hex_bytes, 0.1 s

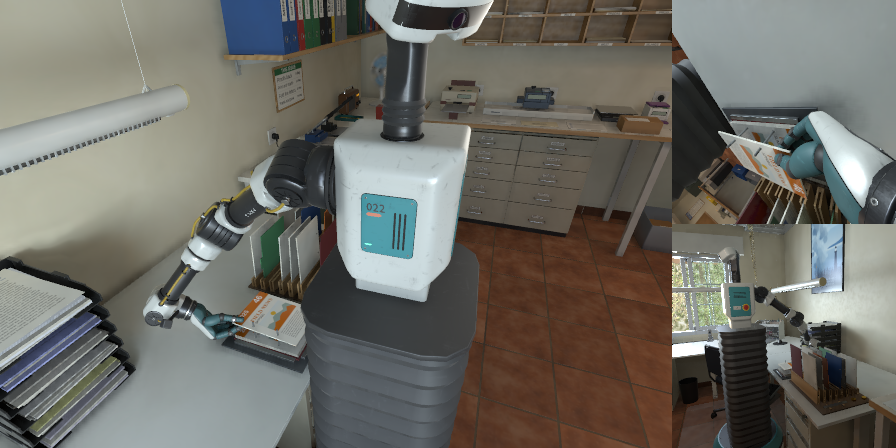R -310 792 789, 98 0 20, 4 98 -19, 0, tips 15 41 124, 19 54 125, 3 51 124, -12 49 120, -27 54 109. Base. Camera 864, -2 51 86, 100 4 0

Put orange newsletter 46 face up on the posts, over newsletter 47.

7FC8287FD7B67E380BFFF800800800800800800800800800800800800800800800800800800
